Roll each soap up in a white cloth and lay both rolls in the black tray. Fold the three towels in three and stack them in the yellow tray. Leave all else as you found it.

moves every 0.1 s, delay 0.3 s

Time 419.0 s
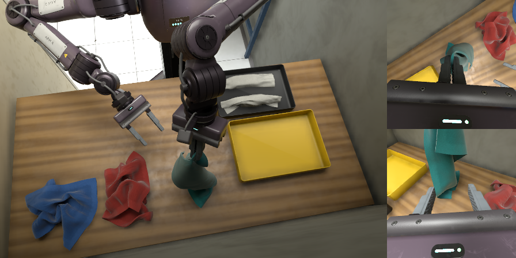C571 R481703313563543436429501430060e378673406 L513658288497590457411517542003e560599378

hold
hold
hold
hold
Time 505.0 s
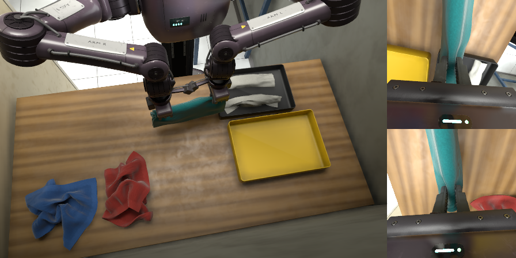C571 R487716340500600501528501404014e418621344 L531716355501600501471500596015e596620376

hold
hold
B501500502
B506502512
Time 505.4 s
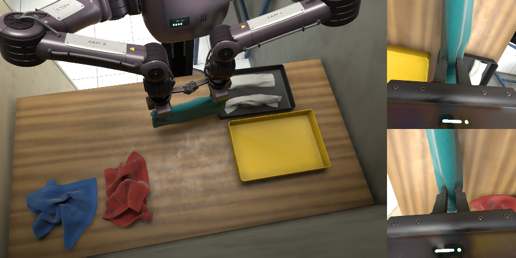C571 R487716340500600501528501404014e418621344 L531716355501600501471500596015e596620376

B513506529
L503500500 B520510545
B523512552
L504500501500500501500 B522511550
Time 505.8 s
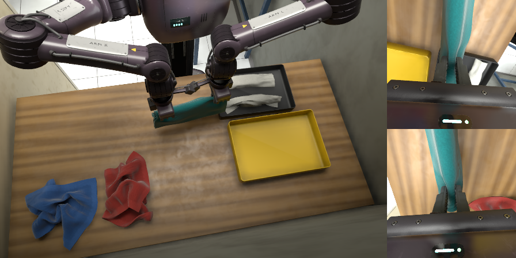C571 R491716338500600500532500405014e423621338 L535716354502600500467500594015e600620377

B517508537
B508504519
hold
hold
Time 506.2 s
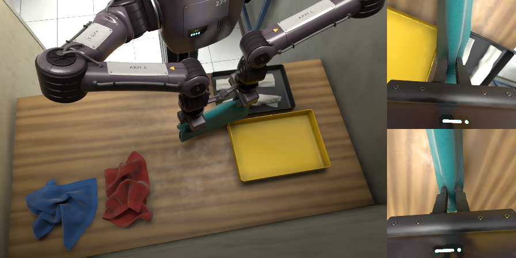C571 R513716329499600501544501410014e442621323 L555716352500600501455499589015e613620384

hold
hold
hold
hold
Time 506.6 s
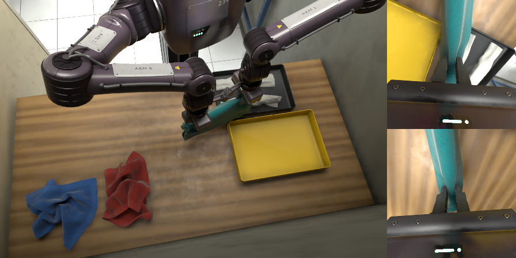C571 R514715330500600500546500411014e446621320 L555715353501600500454500589014e616620386

hold
hold
hold
hold
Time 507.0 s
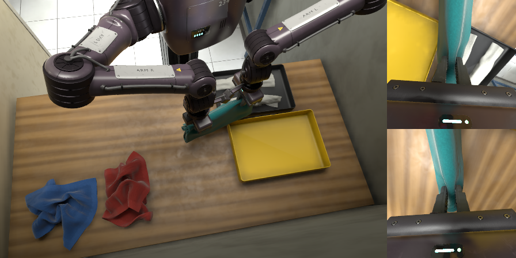C571 R515716329500600501546501411014e446621320 L556716352500600501453499588014e616620386

R504500499500501500500 L504500498
R509500498 L509500496500501500500
R515499496500502500500 L517500492500503500500
R521499493500503500500 L524499488500503500500
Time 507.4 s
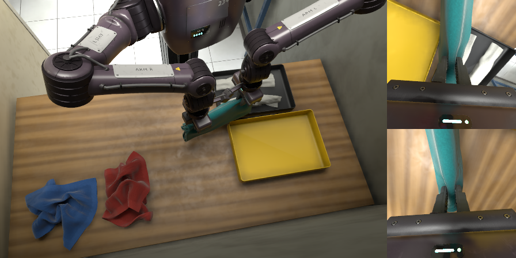C571 R515716329500600501545501411014e447621320 L556716352500600501453500588014e616620386

R527499490499504500500 L529499484500504500500
R531500489499504500500 L533500482499504500500
R531500489500504500500 L534500481499504500500
R531499489500505500500 L534500481500505500500e503498505
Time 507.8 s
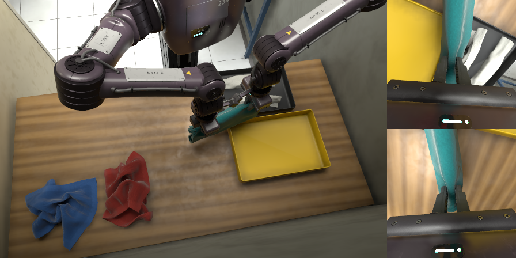C571 R524716325500600501541501409014e455621318 L566716346500600501458499591015e620621389

R530499489499505499500 L533499481500505499500
R530499488499504499500 L532499480499505499500
R530500488500504500500e531501503 L533499480499505500500
R531500488500505500500e531500505 L533499480499505500500
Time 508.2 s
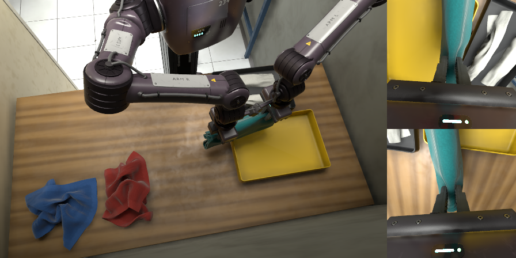C571 R538716320499600500535501406014e468621317 L581716337500600501464499593015e622621393

R531499488499505499500 L534499481500505500500
R530499489499505499500 L533500481500505500500
R530500489499505500500 L532500480499505499500
R530500488500505500500 L532499480499505499500
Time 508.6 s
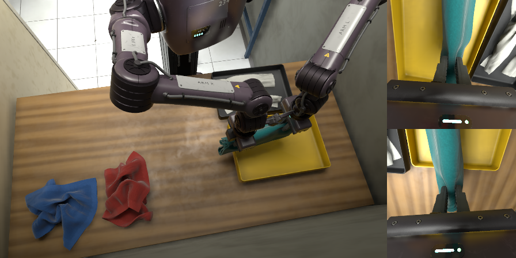C571 R552716314500600500528501404014e482622318 L596716327500600501471499596014e622622393

R529500488500505499500 L532500481500504500500e490502487
R526502490499504499500 L529502483500504500500
R521505492499503500500 L522505486499504499500
R515509494500503500500 L516509490499503499500
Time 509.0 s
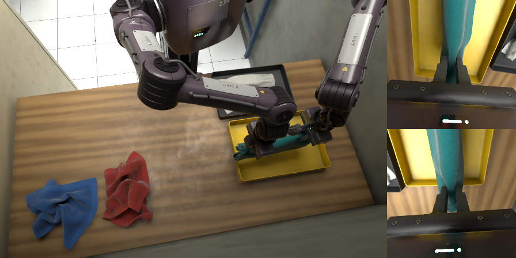C571 R566717308500600501521501402014e495625322 L611717318500600501478499598014e620623389

R507514497 L509514495e500519489
R502518499 L502518499
R499520501 L499519502501500500500
R497519504501500500500 L498518503502500500500
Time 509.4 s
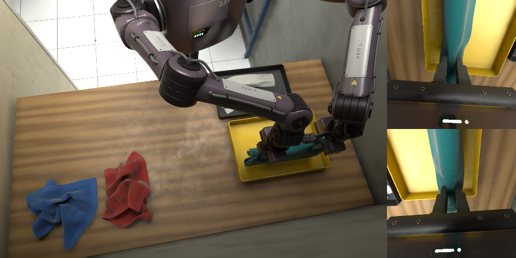C571 R573721305499600500517500402014e504630324 L619721313500600500482500598014e619627385

R497516507504500500500 L497516506504501501500
R496514509506501501500 L496513510506501501500
R496511512508501501500 L496511513507500501500
R496509515509500502500 L496509515509500502500
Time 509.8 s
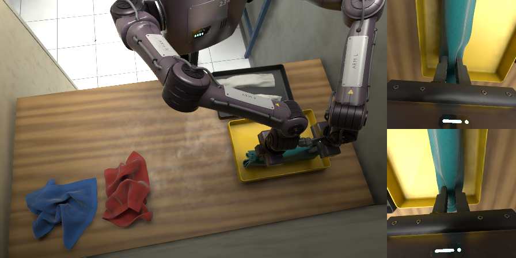C571 R574729306499600502518502402014e505633324 L619729313500600502482498598014e619631383

R496508516510500502500 L496508516510500502500
R495508515510500502500 L496508516510500502500
R495508514509500501500 L496508515509500502500
R496507514508500501500 L496507514509500501500
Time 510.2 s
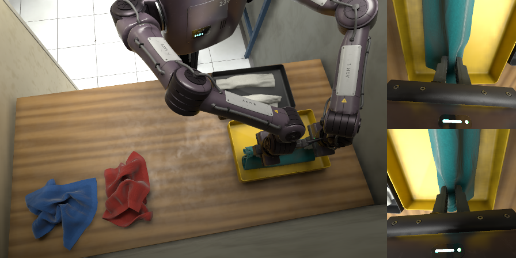C571 R573734311497599514517515403013e506638323 L618734319497599514483485597014e616635380

R496506514508500501500 L496506514508500501500
R495505514507500502500 L496505514507500501500e486505489
R496504513507500502500 L497504514507500501500e487505490
R496505513506500501500 L497503514507500501500
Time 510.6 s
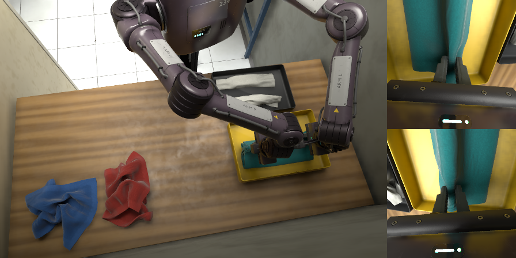C571 R571738318495596529517530406013e508644324 L617738325495596529484470594014e611639374

R496505512505500501500 L496504513506500501500
R496503510505500501500 L496503510505500501500
R497502507504500501500 L497502508
R497501505 L498501506502500500500
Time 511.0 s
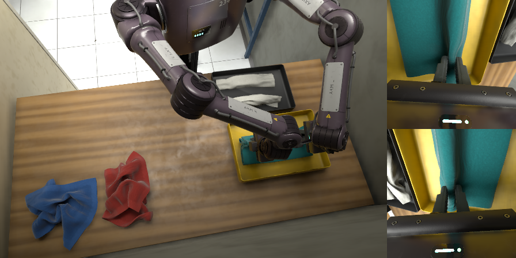C571 R571740322493593537516537409013e509646324 L616740330493593537484462591014e608640372

R498500503501500500500
hold
hold
hold
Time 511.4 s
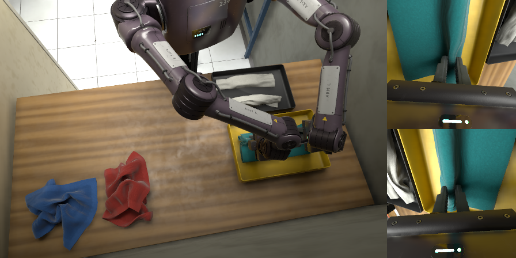C571 R570741325492591542516542411013e510648325 L616741333493591541484458589014e606642370

hold
R497499502
R496499502 L498499503
L497499503
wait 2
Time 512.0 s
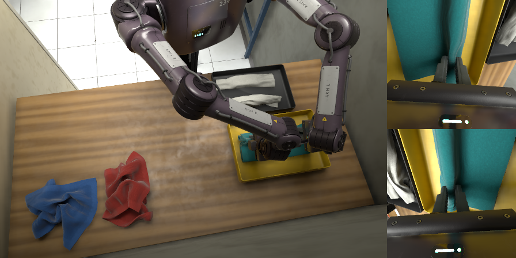C571 R570741325492591542516542411013e510648325 L616741333493591541485458589014e606642371

hold
R498500501499500499500 L499501502499500500500
R498502501498500499500 L499503502498500500500
R497505502496500499500e498499498 L499505503496500499500
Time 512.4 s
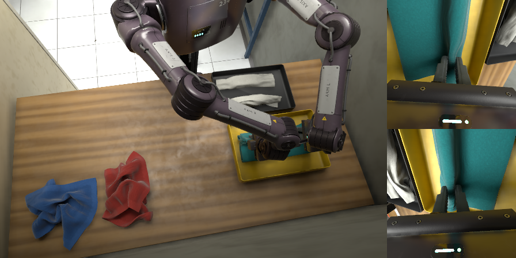C571 R570741325492591542516542411013e510648324 L615741333493591541485458589014e606642371

R498507502493500499500e497497499 L499506503494499498500
R499507501491500498500e495499497 L499507502492499498500
R499507500491500498500 L499507502491500499500
R499505500490500498500 L499505500490500498500
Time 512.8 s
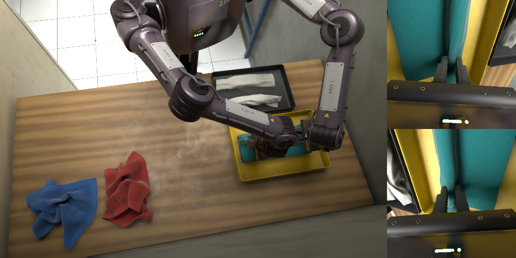C571 R570743325494593536516536408013e507647323 L615744333494593536483464592014e612641374

R498504500489500498500 L499504499489500498500e520501520
R498503499489500497505 L499503499489500498500e520505521
R499503499490500498500 L499503499489500498505
R499502498491500498500 L499502499490500498500
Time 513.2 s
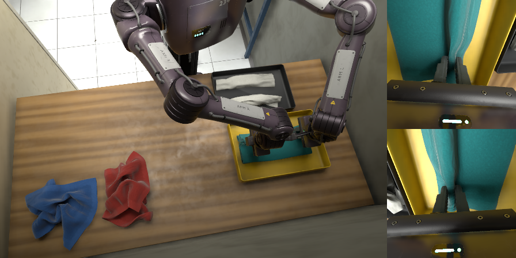C571 R570746325496598521517521404013e504646321 L615746333496598521483478596014e621639383

R499502499492500498500 L499501499492500498500e511507513
R499501499494500499500 L499501499494500499500
R499501499496500500500 L499501500496500499500
Le502505502
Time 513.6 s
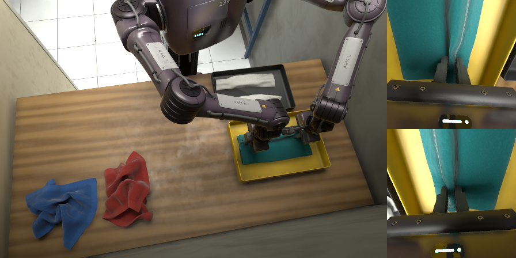C571 R570747324499600508517508402013e503645321 L616747332498600508482492598014e627640390

R498500500
hold
hold
hold
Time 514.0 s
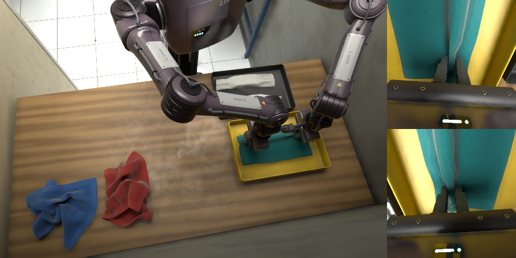C571 R570748324499600503517504402013e503644321 L616748332499600503482497598014e630642394

hold
R498501500
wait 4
R499501501500500500540 L499500500500500500540
R499501501500500500540 L499500500500500500540
R498501500499500500540 L499500500500500500540
R498500500499500500540 L499500500500500500540
R499500501500500500540 L499500501500500500540
R499500501500500499528 L499499501500500500528
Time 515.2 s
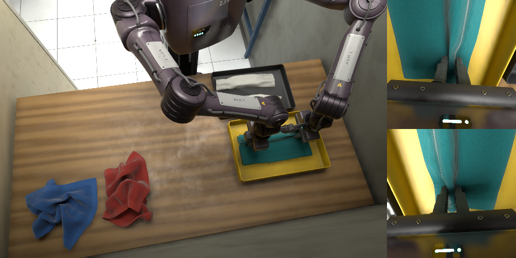C571 R570748324499600504517504402014e503645321 L616748332499600503482496598014e630642394

hold
R499499500500500500500
hold
hold
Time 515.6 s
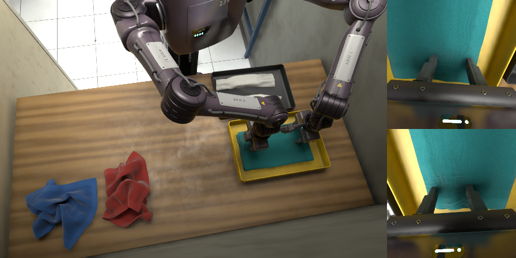C571 R570748324500600503517503402053e503645321 L616748332499600504483496598053e630643394

L499500500
hold
L499500501
L499501501
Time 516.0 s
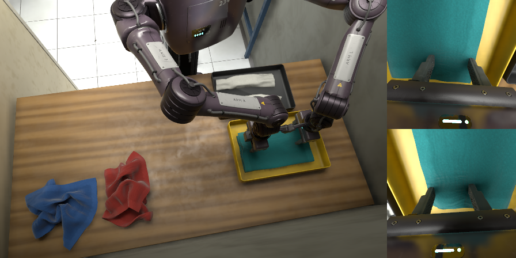C571 R570748324499600503517503402062e503645321 L616748332499600504483496598062e630643394

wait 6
L499501501
hold
hold
hold
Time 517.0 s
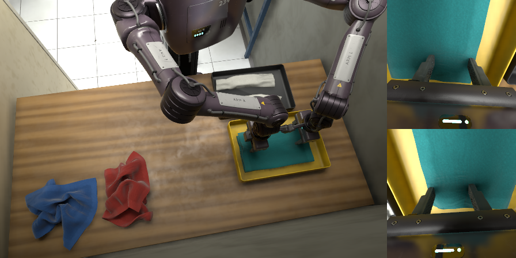C571 R570748324500600503517503402062e503645321 L616748332499600503483496598062e630643394

hold
hold
hold
hold
hold
hold
L499501501
hold
hold
hold
hold
L499500501
hold
hold
hold
hold
hold
L499501501
hold
hold
hold
hold
L499500501
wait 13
R499500501500500500507
hold
hold
hold
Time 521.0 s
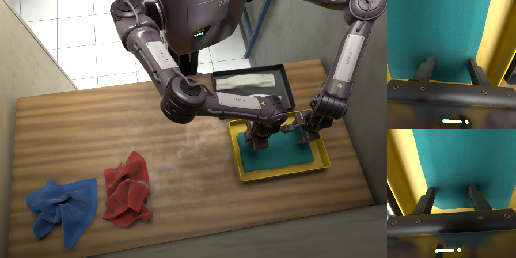C571 R570748324499600503517503402062e503645321 L616748332499600503483497598062e631643394

R498500500
hold
R499501500
hold
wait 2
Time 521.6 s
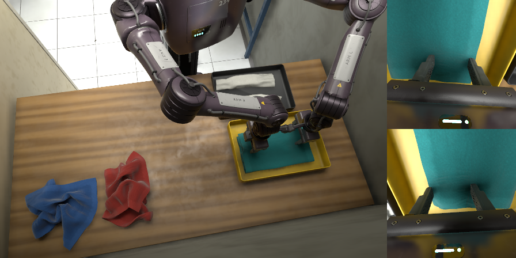C571 R570748324499600503517503402069e503645321 L616748332499600503483497598062e631643394

R498497500 L499497501
R498493500 L499493501
R498486501 L499486501
R498479502 L498479501
R496474502500499500500 L498474502500499499500
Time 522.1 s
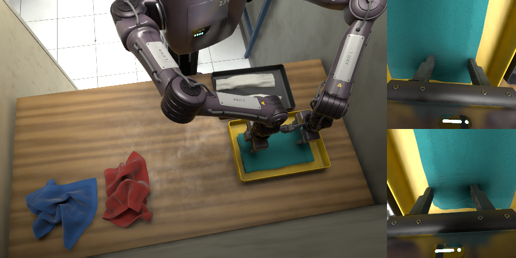C571 R570747324499600503517503402069e503644321 L616748332499600503483496598062e631642394

R492472502 L499471503
R489472502499498499500 L499472504499498500500
R487473503499497499500 L499472504499497500500
R486473503499497500500e487482499 L499473506499497499500
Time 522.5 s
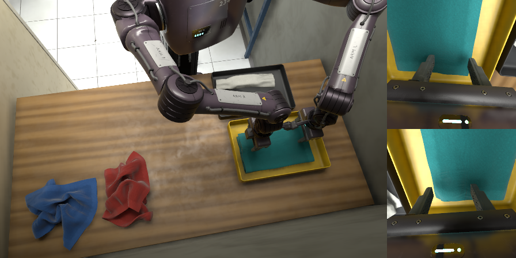C571 R569738324499600503518503402069e500638320 L616738333500600503482497598062e632637397

R485474503499497500500e487482500 L498474506499498499500e500487508
R486476503e487486499 L499476505499498499500
R488480503500498500500e490485501 L499479504499498500500
R490486502e495484504 L499486503500498500500
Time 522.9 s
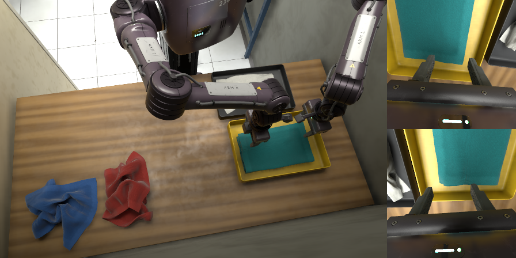C571 R563726325500600501522501402069e492630319 L616726335500600501478499597062e633632403

R494491501499499500500e498488504 L499491503e497494499
R497496501500499500500e500494502 L499495501e497495498
Re502499501
R499500500500500500500
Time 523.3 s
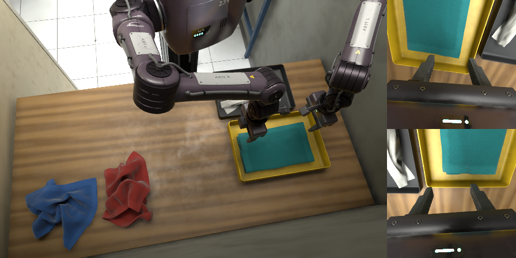C571 R559718326500600500525500403069e489623320 L616719336500600500475500597062e633628405

R499499500
hold
hold
hold
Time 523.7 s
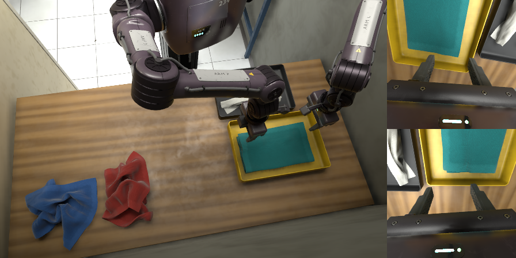C571 R559718326500600500525500403069e489623320 L616718336500600501475499597062e633628405

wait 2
L499499500 B499497499
B498489497
L497499500 B495477494
B492465491
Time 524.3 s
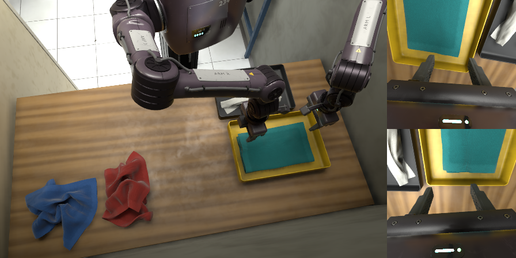C571 R559718326500600500525500403069e489623320 L616718336500600501475499597062e633628405

B490455489
B488448487
B487443485
B486440484
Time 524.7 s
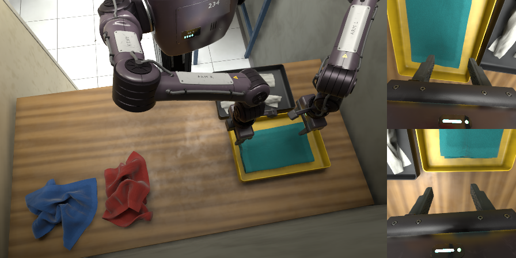C571 R545718322500600500523500403069e477623318 L603718331500600501477499597062e623628400

B486440484
B486442485
B488446486
B489453488
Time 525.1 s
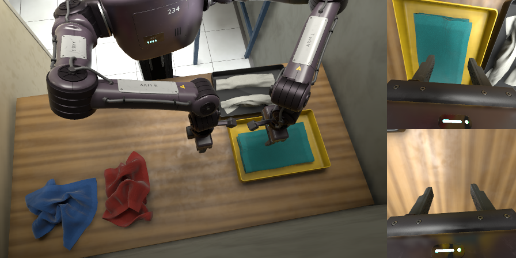C571 R510718314500600500518500402069e440623314 L568718320500600501482499598062e590628387

B491462490
B494473492
B497484495
hold
